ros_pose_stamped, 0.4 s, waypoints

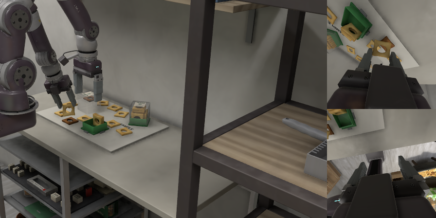R 333 -190 249, 0 0 -100, 0 -100 0, 94. L 438 81 102, 35 -6 -94, -53 81 -25, 51. Base. Camera -572 -1322 796, 70 60 -38, 67 -74 5
right_pose: {position: {x: 0.3330, y: -0.1902, z: 0.2487}, orientation: {x: 1.000, y: 0.000, z: -0.001, w: 0.001}}
right_gripper: {position: 0.0940}
left_pose: {position: {x: 0.4379, y: 0.0806, z: 0.1017}, orientation: {x: -0.298, y: 0.938, z: -0.083, w: 0.158}}
left_gripper: {position: 0.0515}
base: {forward: 0.0000, left: 0.0000, turn_left: 0.000}

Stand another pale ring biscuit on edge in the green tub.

right_pose: {position: {x: 0.3334, y: -0.1912, z: 0.2485}, orientation: {x: 1.000, y: 0.000, z: -0.001, w: 0.000}}
left_pose: {position: {x: 0.4365, y: -0.0068, z: 0.1086}, orientation: {x: -0.062, y: 0.937, z: -0.017, w: 0.344}}
left_gripper: {position: 0.0487}
base: {forward: -0.0001, left: -0.0002, turn_left: 0.000}
